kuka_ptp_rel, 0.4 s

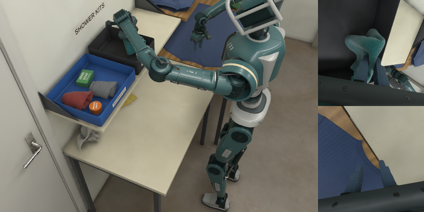R joints 96 67 -123 111 -97 63 -116, 389 -331 938, -1 1 -100, 33 94 1, 34. L joints 100 23 -81 56 -66 83 -142, 606 77 1243, 9 -53 -85, 1 -85 53, 13. Torso joints 504. Base. Camera -87 1227 2255, 28 -59 -76, -91 -42 -1

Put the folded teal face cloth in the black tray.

L: PTP_REL {A1 -3.81, A2 3.01, A3 1.77, A4 0.65, A5 2.49, A6 -0.74, A7 -3.73}
L: GRIP(9.9)
